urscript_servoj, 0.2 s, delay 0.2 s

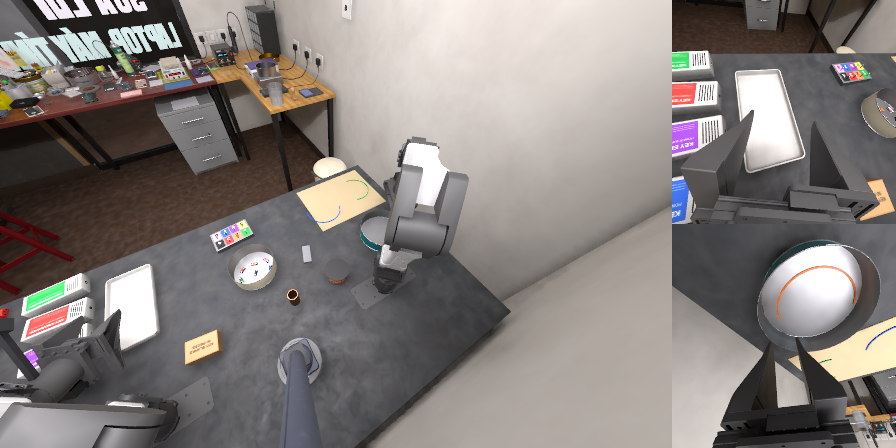R joints -46 -19 129 56 85 -24, 197 -449 78, 22 -11 -97, 38 93 -2, 30. L joints -53 -38 157 40 36 118, 292 341 121, 77 -31 -55, -36 -93 2, 75. Camera -96 -38 638, 52 -31 -79, -52 -86 0
servoj([-0.8105, -0.3340, 2.2599, 0.9773, 1.4856, -0.4145]) # right
rq_move(153) # right
servoj([-0.9208, -0.6637, 2.7370, 0.6907, 0.6360, 2.0585]) # left
rq_move(0) # left

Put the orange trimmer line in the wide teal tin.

servoj([-0.8382, -0.4397, 2.2355, 1.0159, 1.4360, -0.4315]) # right
